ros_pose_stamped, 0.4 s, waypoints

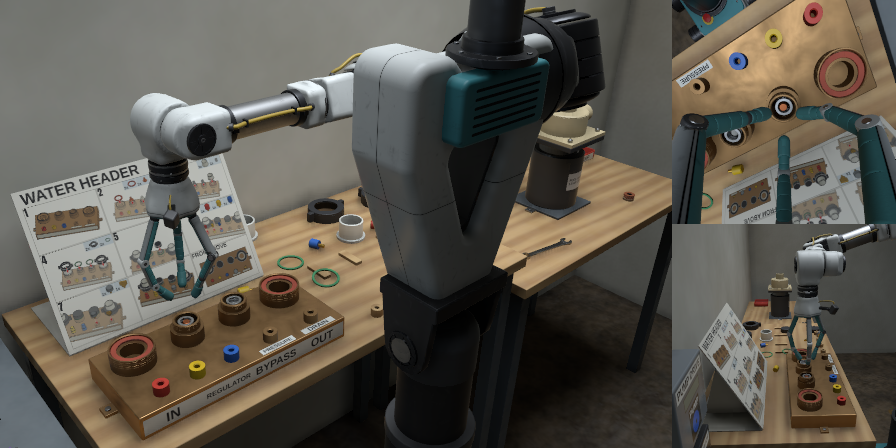R 458 116 148, -1 0 -100, 86 51 -1, 33, tips 0 -23 200, 20 11 200, -20 11 200. Base. Camera -439 560 787, 67 -58 -47, -65 -76 1
pose: {position: {x: 0.4577, y: 0.1158, z: 0.1479}, orientation: {x: -0.494, y: -0.869, z: 0.002, w: 0.007}}
gripper: {position: 0.0333}
thumb: {thumb_x: 0.0000, thumb_y: -0.0232, thumb_z: 0.2000}
index: {index_x: 0.0201, index_y: 0.0112, index_z: 0.1996}
middle: {middle_x: -0.0197, middle_y: 0.0114, middle_z: 0.1998}
base: {forward: 0.0000, left: 0.0000, turn_left: 0.000}

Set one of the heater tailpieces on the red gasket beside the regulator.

pose: {position: {x: 0.4694, y: 0.0529, z: 0.1379}, orientation: {x: -0.555, y: -0.832, z: 0.001, w: 0.008}}
gripper: {position: 0.0695}
thumb: {thumb_x: 0.0000, thumb_y: -0.0426, thumb_z: 0.2001}
index: {index_x: 0.0372, index_y: 0.0209, index_z: 0.1997}
middle: {middle_x: -0.0366, middle_y: 0.0216, middle_z: 0.1999}
base: {forward: 0.0000, left: -0.0001, turn_left: 0.000}
